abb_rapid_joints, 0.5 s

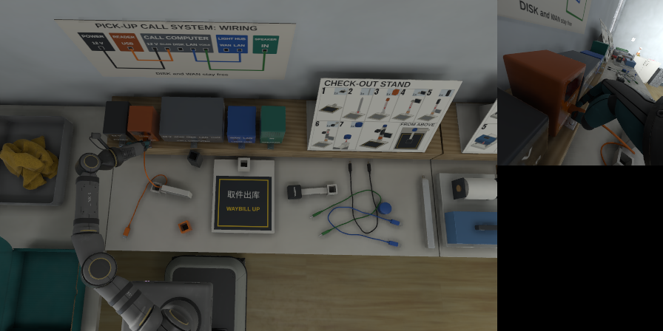R joints -55 73 -66 52 10 64 121, 650 153 139, 54 -6 -84, 6 -99 11, 1, tips 11 32 102, 13 55 105, 5 38 52. Torso joints 519. Base. Camera 309 -221 1314, 22 0 -98, 2 -100 0
MoveAbsJ [-55.3,73.5,-66.3,52.0,10.2,63.9,121.2], vmax, fine, tool0;
g_MoveTo 1.2;
Set_thumb [11.2,32.5,101.9];
Set_index [12.5,55.1,105.1];
Set_middle [5.4,37.6,52.4];
Set_torso [519.4];
Set_base [0.0,0.0,0.0];

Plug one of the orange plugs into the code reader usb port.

MoveAbsJ [-56.4,72.8,-66.4,54.4,10.0,62.6,120.8], vmax, fine, tool0;
g_MoveTo 0.0;
Set_thumb [17.8,63.3,82.9];
Set_index [21.1,15.8,81.3];
Set_middle [5.2,37.9,53.2];
Set_base [-0.1,0.0,0.0];
